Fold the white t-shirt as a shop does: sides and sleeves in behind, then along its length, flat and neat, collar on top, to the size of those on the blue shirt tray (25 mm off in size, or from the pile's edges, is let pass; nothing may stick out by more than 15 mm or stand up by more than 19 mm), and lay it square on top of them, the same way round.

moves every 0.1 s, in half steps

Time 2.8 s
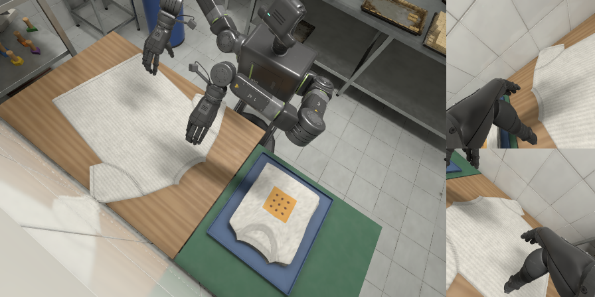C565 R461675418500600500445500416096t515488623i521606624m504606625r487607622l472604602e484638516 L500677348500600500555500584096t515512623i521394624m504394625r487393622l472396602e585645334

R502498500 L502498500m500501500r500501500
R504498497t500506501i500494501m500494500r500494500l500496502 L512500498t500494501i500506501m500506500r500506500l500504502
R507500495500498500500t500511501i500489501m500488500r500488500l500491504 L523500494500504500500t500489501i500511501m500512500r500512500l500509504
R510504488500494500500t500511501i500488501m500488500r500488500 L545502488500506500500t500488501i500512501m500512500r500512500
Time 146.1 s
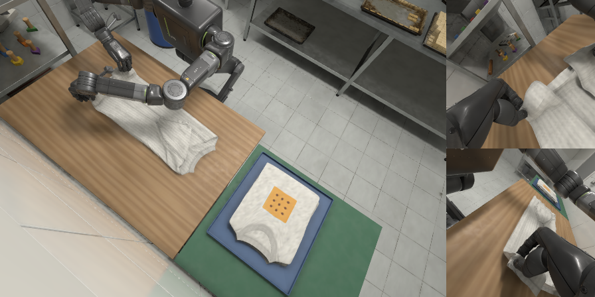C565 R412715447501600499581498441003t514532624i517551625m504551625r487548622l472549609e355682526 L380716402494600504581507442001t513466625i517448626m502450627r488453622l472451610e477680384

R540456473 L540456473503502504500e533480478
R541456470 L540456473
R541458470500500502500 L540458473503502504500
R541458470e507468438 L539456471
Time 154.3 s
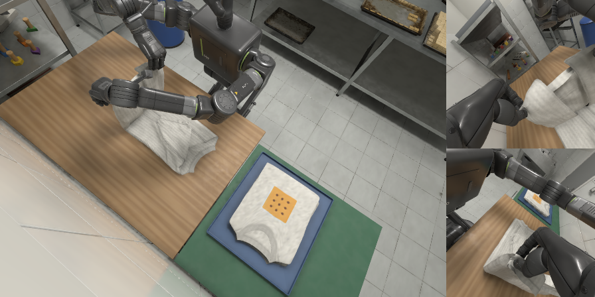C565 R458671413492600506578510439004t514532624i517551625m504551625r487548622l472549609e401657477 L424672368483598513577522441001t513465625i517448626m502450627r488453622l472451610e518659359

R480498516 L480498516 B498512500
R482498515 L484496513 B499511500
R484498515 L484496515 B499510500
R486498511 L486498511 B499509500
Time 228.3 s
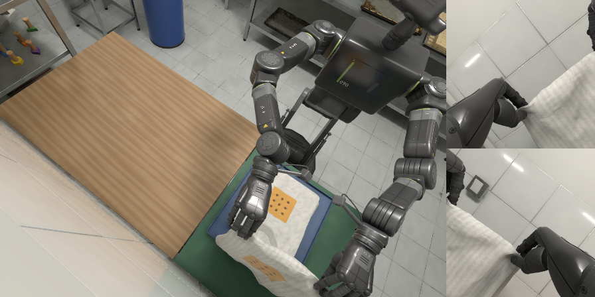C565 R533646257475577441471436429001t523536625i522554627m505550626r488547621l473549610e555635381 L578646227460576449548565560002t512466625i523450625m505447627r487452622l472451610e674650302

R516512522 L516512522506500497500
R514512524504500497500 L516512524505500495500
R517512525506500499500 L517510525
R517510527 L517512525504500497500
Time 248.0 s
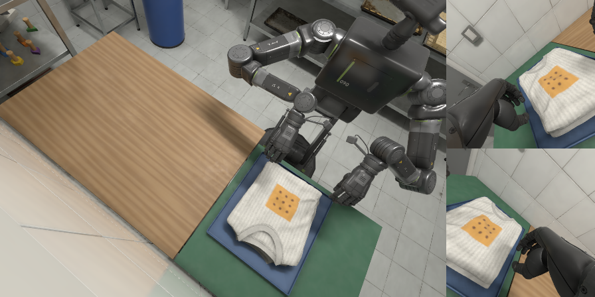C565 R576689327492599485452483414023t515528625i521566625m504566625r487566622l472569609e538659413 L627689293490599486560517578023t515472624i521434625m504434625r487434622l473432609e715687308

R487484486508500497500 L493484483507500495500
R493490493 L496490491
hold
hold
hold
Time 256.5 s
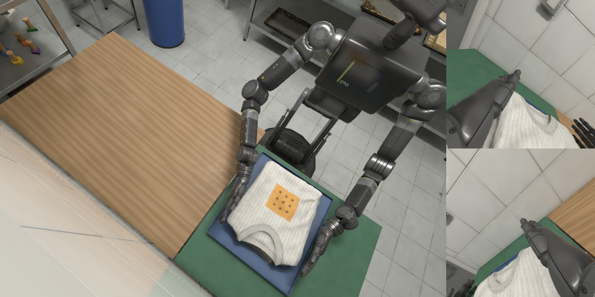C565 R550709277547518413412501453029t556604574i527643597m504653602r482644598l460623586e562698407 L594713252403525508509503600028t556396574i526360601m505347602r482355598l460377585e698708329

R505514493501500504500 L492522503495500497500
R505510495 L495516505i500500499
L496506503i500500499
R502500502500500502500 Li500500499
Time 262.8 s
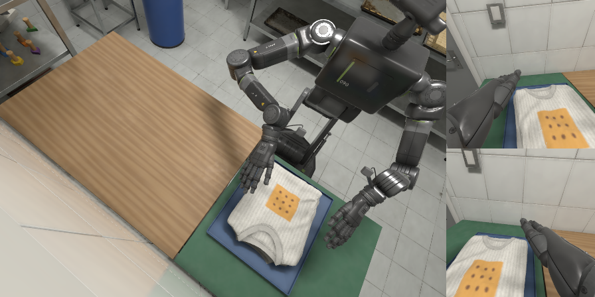C565 R564686305530581450428484432029t556604574i527643597m504653602r482644598l460623586e539669418 L612688274443582506534516592028t556396574i527360601m505347602r482355598l460377585e711697315

R523496537521488525500 L524496532487512472500
R523496537519490525500 L524496534487512472500
R523498537520490523500 L524496534487510472500
R523496537520490523500 L524496534485510474500
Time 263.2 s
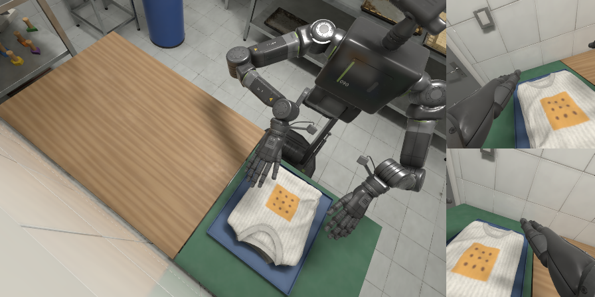C565 R568687313518592465437483424029t556604574i527643597m504653602r482644598l460623586e538665418 L618688281462593501545517587028t556396574i527359601m505347602r482355598l460377585e712693312

R523498537520490523500 L524496532485510474500e509474482
R523498537518490523500 L524496532487510474500e512466478
R522500535518490523500 L522496531488510476500e506468479
R520500531516490522500 L519498529490508477500i500501500
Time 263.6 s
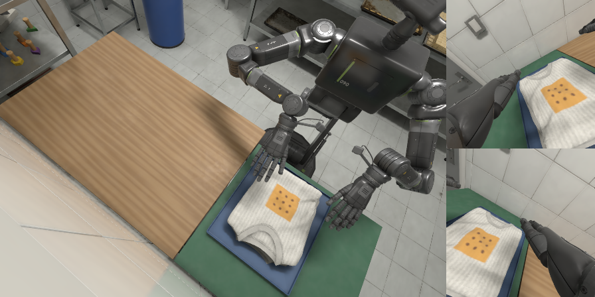C565 R572687320505597477445484418029t556604574i527643597m504653602r482644598l460623586e538661416 L623688287478597494554517583028t556396574i527360601m505347602r482355598l460377585e714687308

R517500527515492518500 L517498525491508481500i500497496
R514500524513494514500e500482488 L514496522493506483500
R514500520510494512500 L513498518493506485500
R511500514508496511500 L511498514494504489500
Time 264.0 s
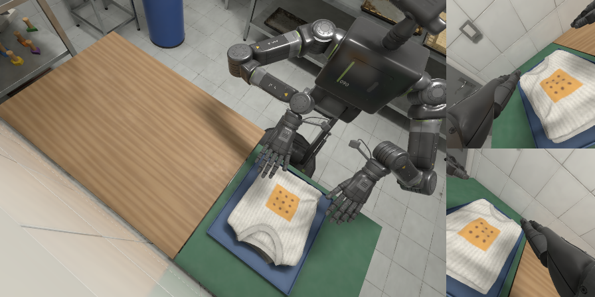C565 R574688325496599485450485414029t556604574i527643597m504653602r482644598l460623586e538658413 L626688290489599490559515580028t556396574i526359601m505347602r482355598l460377585e713685307

R508500511505496507500 L508500513497504492500
R505500507 L505498507497502496500i500501500
R503498504502500502500 Li500497496
hold
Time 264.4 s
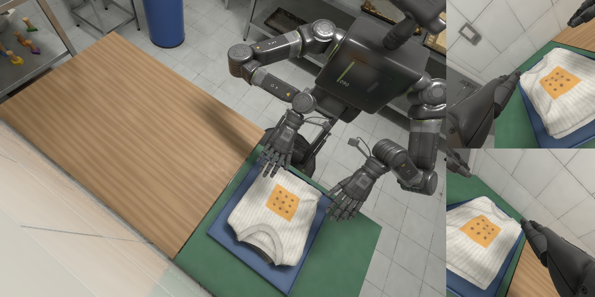C565 R574688326494599487452486414029t556604574i527643597m504653602r482644598l460623586e538658412 L627688291491599489560514579027t556396574i526361603m505347602r482355598l460377585e713684306

R500498502500500500500
hold
hold
Li500501500
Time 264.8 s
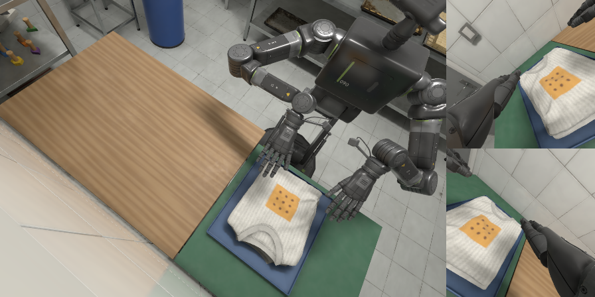C565 R574688326494599487452486414029t556604574i527643597m504653602r482644598l460623586e538658413 L627688291491599489560514579028t556396574i526359600m505347602r482355598l460377585e713684306

Li501497496
hold
hold
hold
L495498495502500500500
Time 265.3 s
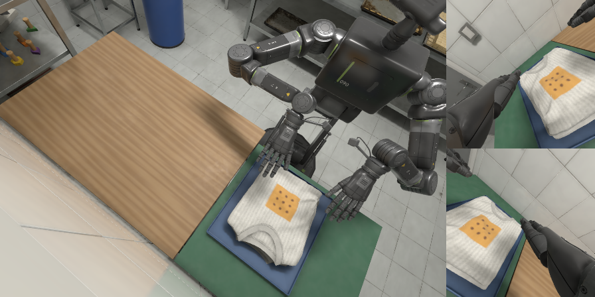C565 R574688326494599487452486414029t556604574i527643597m504653602r482644598l460623586e538658413 L627688291491599489560514579028t556396574i527359600m505347602r482355598l460377585e713684306

L486498488i500501500
L476500478502498498500i500497496
L469502473504498497500i500497496
L463504466504498497500
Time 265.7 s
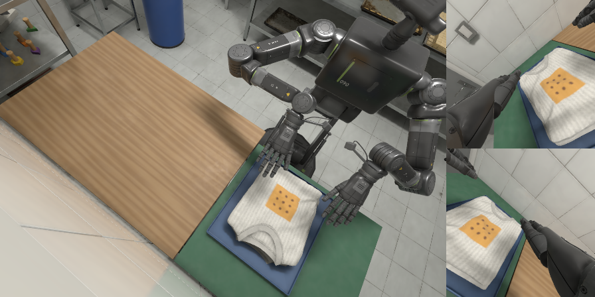C565 R574688326494599487452486414029t556604574i527643597m504653602r482644598l460623586e538658413 L623688287493599491560512579028t556396574i526360601m505347602r482355598l460377585e709683306

L461506464506498497500
R502496502 L461510462505498495500
L461514464505498495500
L463516464504496497500
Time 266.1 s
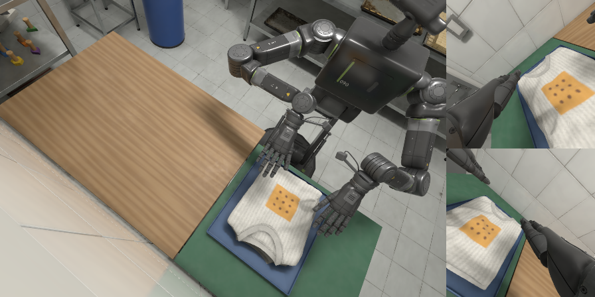C565 R574688326494599487452486414029t556604574i527643597m504653602r482644598l460623586e538658412 L615690280496600495559507580028t556396574i526360601m505347602r482355598l460377585e701682305

R502498502 L465518465504496497500
L468520467504498497500
L470522469504498497500
L472524470504498497500
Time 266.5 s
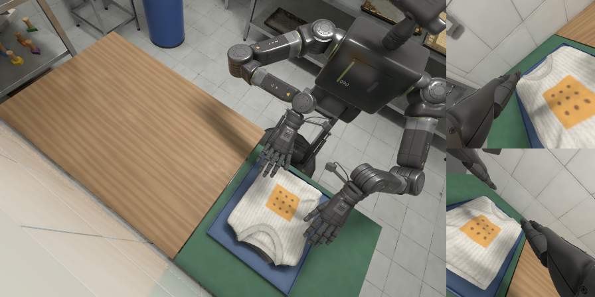C565 R574688326494599487452486414029t556604574i527643597m504653602r482644598l460623586e538658412 L608695273499600498558503582028t556396574i526360601m505347602r482355598l460377585e694680305

L473524472506496497500
L475528474506496497500
L477530476504498497500
L479530475504498497500
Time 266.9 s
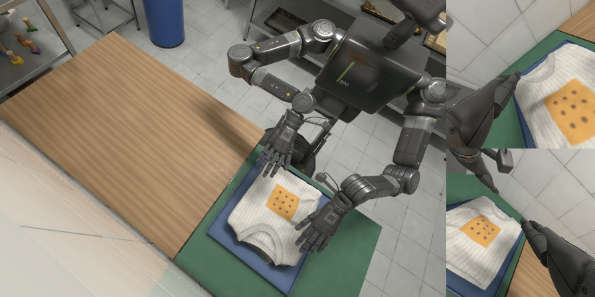C565 R574688326494599487452486414029t556604574i527643597m504653602r482644598l460623586e538658412 L604700269501600501556498583028t556396574i526360601m505347602r482355598l460377585e688679306

L482532477504498497500
L484538478
L485548482
L489552486
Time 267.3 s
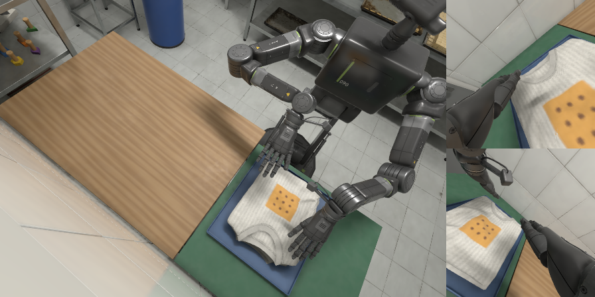C565 R574688326494599487452486414029t556604574i527643597m504653602r482644598l460623586e538658412 L599708263503600504555496583028t556396574i526360601m505347602r482355598l460377585e684679308

L492550489e493508507
L494540491
L497528492
L500514498
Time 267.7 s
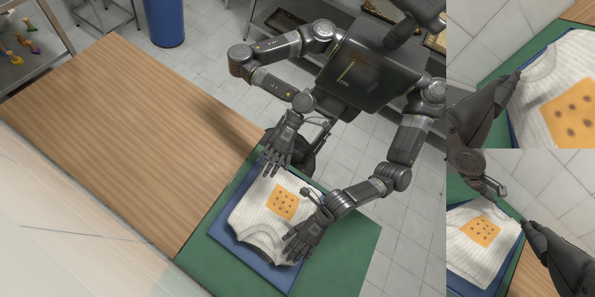C565 R574688326494599487452486414029t556604574i527643597m504653602r482644598l460623586e538657413 L598716262503600503555496583028t556396574i526360601m505347602r482355598l460377585e683681309

L502504500
hold
hold
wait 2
L502500502
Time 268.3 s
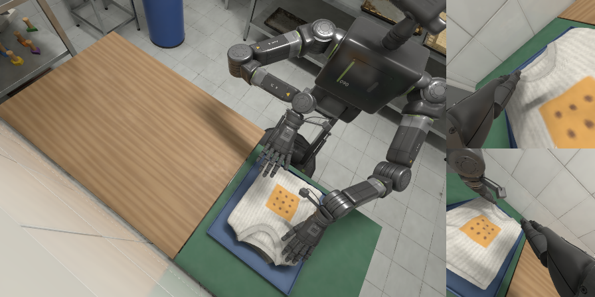C565 R574688326494599487452486414029t556604574i527643597m504653602r482644598l460623586e538657413 L597718261502600503555496583028t556396574i526359601m505347602r482355598l460377585e683681309

L502504502
L502506502
L502506502
L500506502
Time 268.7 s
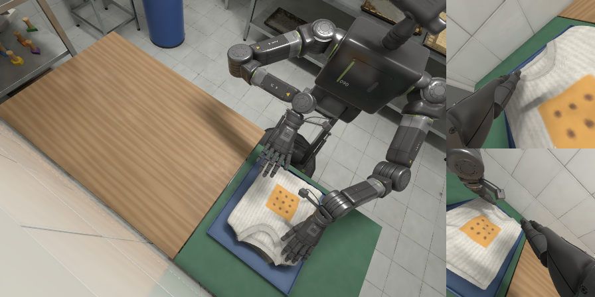C565 R574688326494599487452486414029t556604574i527643597m504653602r482644598l460623586e538657413 L598719261502600503555496583028t556396574i526359601m505347602r482355598l460377585e683682309

L500506502i500501500
L500506500i500497496
L502504500
L502504502
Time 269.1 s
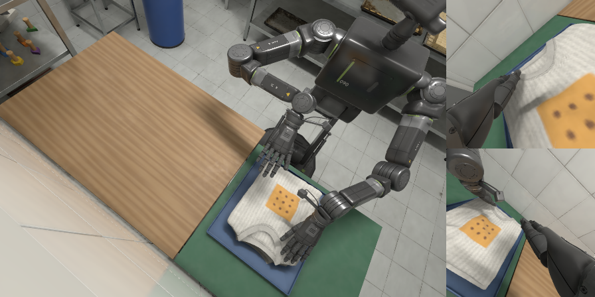C565 R574688326494599487452486414029t556604574i527643597m504653602r482644598l460623586e538657413 L597721261502600503555496583028t556396574i526360601m505347602r482355598l460377585e683682310

L502506502
L502506502
L502506502
L502506502i500501500
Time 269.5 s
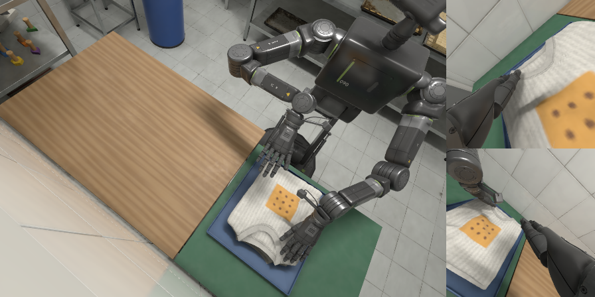C565 R574688326494599487452486414029t556604574i527643597m504653602r482644598l460623586e538657413 L597722261502600503555496583028t556396574i526359601m505347602r482355598l460377585e683683310

L502506502i501497496
L502506502
L502506500
L502506500
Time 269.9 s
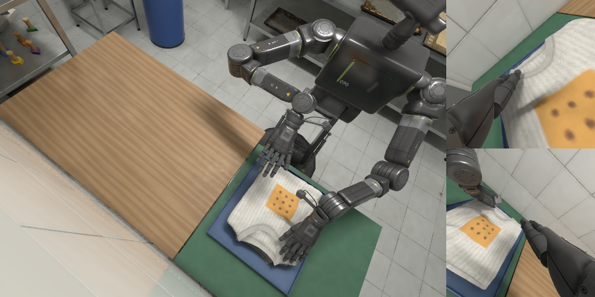C565 R574688326494599487452486414029t556604574i527643597m504653602r482644598l460623586e538657413 L597724261502600503555496583028t556396574i527359600m505347602r482355597l460377585e683683311

L502506502
L502506502i500501500
L502506502i500497496
L502506502i500497496
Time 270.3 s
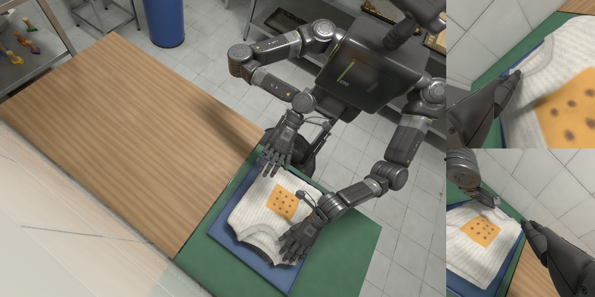C565 R574688326494599487452486414029t556604574i527643597m504653602r482644598l460623586e538657413 L598725261502600503555496583027t556396574i526361602m505347602r482355597l460377585e683684311

L500506502i500495494
L500506502i500496494
L502506502i500499498
Li501499497
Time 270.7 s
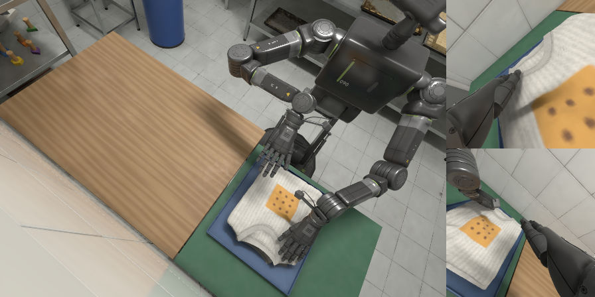C565 R574688326494599487452486414029t556604574i527643597m504653602r482644598l460623586e538657413 L597727261502600503555496583028t556396574i526358599m504346602r482355597l460377585e683684311

L502496500i501499496
hold
Li501497492
Li500498498
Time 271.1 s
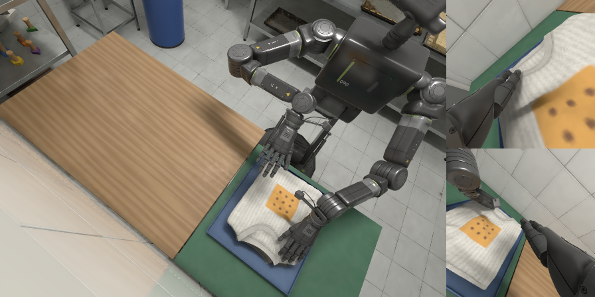C565 R574688326494599487452486414029t556604574i527643597m504653602r482644598l460623586e538657413 L597727261502600503555496583029t556396574i527356594m504347602r482355597l460377585e683684311

hold
Li500499501
Li500501503
hold
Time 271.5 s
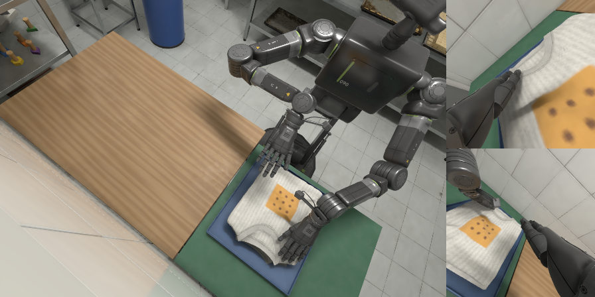C565 R574688326494599487452486414029t556604574i527643597m504653602r482644598l460623586e538657413 L597727261502600503555496583030t556396574i527355595m504347602r482355597l460377585e683684311

L502498502
L504500501i500500499
hold
L504500499
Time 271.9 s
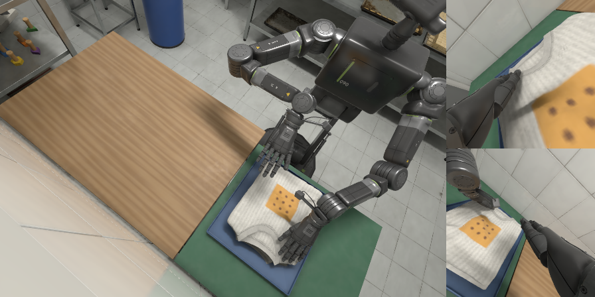C565 R574688326494599487452486414029t556604574i527643597m504653602r482644598l460623586e538657413 L598727261502600503555496583029t556396574i527357598m504347602r482355597l460377585e683684311

L504500499i500499498
L506500499i500499498
L508498497i500498497
L508498497i500497496
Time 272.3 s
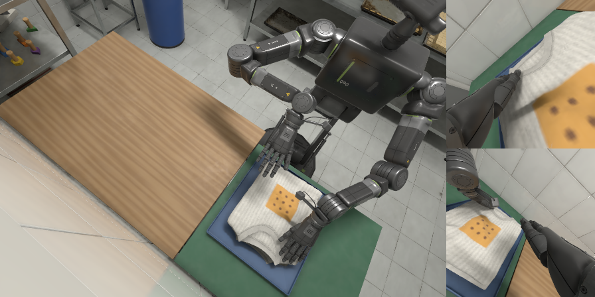C565 R574688326494599487452486414029t556604574i527643597m504653602r482644598l460623586e538657413 L598727261502600503555496583029t556396574i527358599m504347602r482355597l460377585e683685311

L509498496i500497495
L509498496i500497495
L509498496i500497494
L509498496i500498495
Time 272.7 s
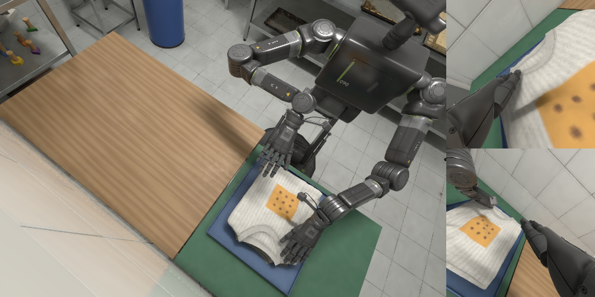C565 R574688326494599487452486414029t556604574i527643597m504653602r482644598l460623586e538657413 L599727260502600503555496583029t556396574i527357598m505347602r482355597l460377585e684685311

L509498496i500498497
hold
L504498499i500501502
hold
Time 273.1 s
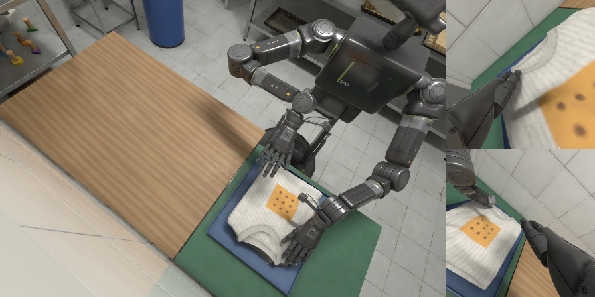C565 R574688326494599487452486414029t556604574i527643597m504653602r482644598l460623586e538657413 L601727259502600503555496583030t556396574i527356596m505347602r482355597l460377585e685685311

hold
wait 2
R497498496500498500500
R490498490502498498500
R481500483502496498500
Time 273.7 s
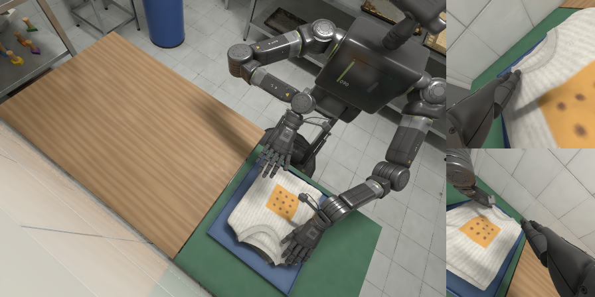C565 R574688325494599487452486413029t556604574i527643597m504653602r482644598l460623586e538657413 L601727259502600503555496583029t556396574i527356597m505347602r482355597l460377585e685685311

R475502476503494495500
R470506471503490495500
R468508467503490495500
R470512467503490495500
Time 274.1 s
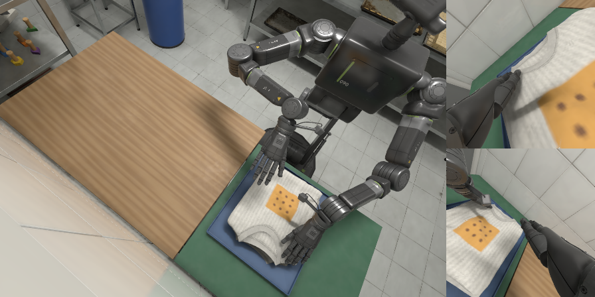C565 R568689320498599490457490410029t556604574i527643597m504653602r482644598l460623586e538657413 L600727259502600503555496583029t556396574i527356597m505347602r482355597l460377585e685685311

R471516464503490493500
R471520464503490493500
R474520466501490494500
R476522466501490496500
